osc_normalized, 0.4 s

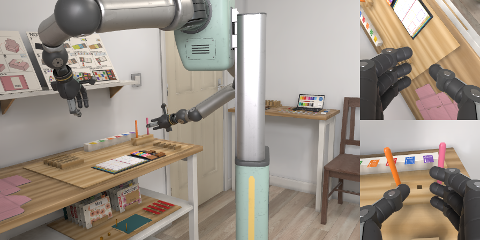R 449 -536 919, 87 -40 -29, -42 -91 -1, 26, tips 0 -23 145, 23 21 147, 0 21 147, -23 21 147. L 490 153 1121, 7 -61 -79, -23 76 -60, 22, tips 0 21 145, 23 -19 146, 0 -19 146, -23 -19 147. Base. Camera -152 1266 1300, 23 -95 -19, -97 -23 -3

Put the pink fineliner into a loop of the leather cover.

[0.004, -0.234, 0.010, -0.158, -0.335, 0.002, 0.59, 0.000, 0.000, 0.000, 0.000, 0.000, 0.000, 0.000, 0.000, 0.000, 0.000, 0.000, 0.000, 0.002, -0.001, -0.001, 0.000, 0.000, 0.000, 0.64, 0.000, 0.000, 0.000, 0.000, 0.000, 0.000, 0.000, 0.000, 0.000, 0.000, 0.000, 0.000, 0.000, 0.000, 0.000]
